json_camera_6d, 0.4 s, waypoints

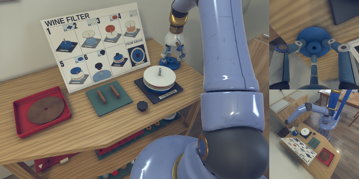R 184 -156 864, -1 71 70, -90 -31 30, 51, tips 0 -34 147, 29 17 147, -29 17 147. Base. Camera 526, 0 -71 -70
{"arm": {"position": [0.184, -0.156, 0.864], "rotation": [-0.435, 0.631, -0.642, -0.900, -0.311, 0.304], "gripper": 0.051, "thumb": [0.000, -0.034, 0.147], "index": [0.029, 0.017, 0.147], "middle": [-0.029, 0.017, 0.147]}, "base": [0.000, 0.000, 0.000]}

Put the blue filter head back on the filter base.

{"arm": {"position": [0.184, -0.155, 0.866], "rotation": [-0.439, 0.629, -0.641, -0.899, -0.312, 0.308], "gripper": 0.020, "thumb": [0.000, -0.020, 0.144], "index": [0.015, 0.008, 0.143], "middle": [-0.014, 0.009, 0.143]}, "base": [0.000, 0.000, 0.000]}
